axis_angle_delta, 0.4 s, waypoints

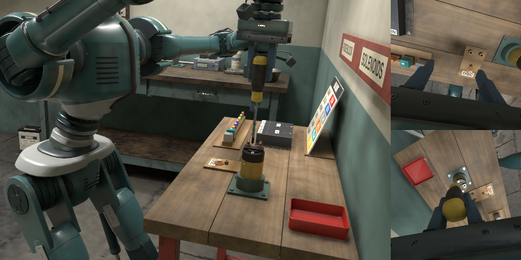R 464 53 305, 0 1 -100, -100 1 0, 29. L 392 290 182, -1 1 -100, 20 -98 -1, 78. Base. Camera 705 -766 428, -41 86 -30, 89 45 6

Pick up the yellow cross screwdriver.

right position: -0.2 0.9 -0.3; rotation: 0.00 0.01 -1.00 53.9; gripper: 0.0
left position: 0.0 0.0 0.0
base: 0.0 0.0 0.0
